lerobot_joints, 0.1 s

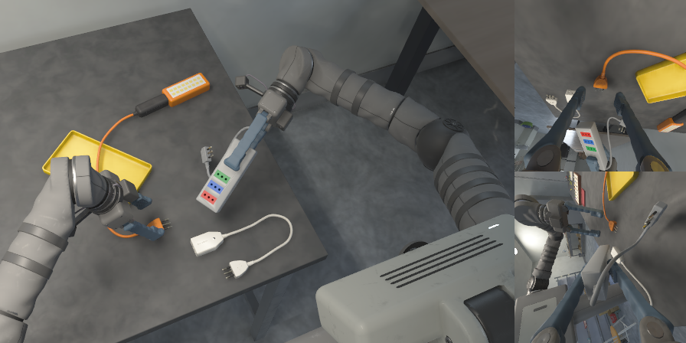R joints 65 27 -73 59 -78 107 -47, 533 -45 133, -48 79 -39, 28 -28 -92, 29. L joints 46 44 -51 102 -128 97 105, 513 150 63, 0 -47 -88, 100 0 0, 60. Camera -5 270 1110, 44 -30 -85, -41 -90 11
{"right_j1.pos": 65.1, "right_j2.pos": 26.9, "right_j3.pos": -72.9, "right_j4.pos": 58.8, "right_j5.pos": -78.5, "right_j6.pos": 107.3, "right_j7.pos": -46.6, "right_grip.pos": 24, "left_j1.pos": 46.2, "left_j2.pos": 43.9, "left_j3.pos": -50.6, "left_j4.pos": 101.6, "left_j5.pos": -128.1, "left_j6.pos": 96.6, "left_j7.pos": 105.2, "left_grip.pos": 48}

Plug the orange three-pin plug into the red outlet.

{"right_j1.pos": 65.2, "right_j2.pos": 26.9, "right_j3.pos": -72.9, "right_j4.pos": 58.8, "right_j5.pos": -78.4, "right_j6.pos": 107.3, "right_j7.pos": -46.7, "right_grip.pos": 0, "left_j1.pos": 45.5, "left_j2.pos": 43.6, "left_j3.pos": -50.8, "left_j4.pos": 101.1, "left_j5.pos": -128.4, "left_j6.pos": 95.8, "left_j7.pos": 105.0, "left_grip.pos": 48}
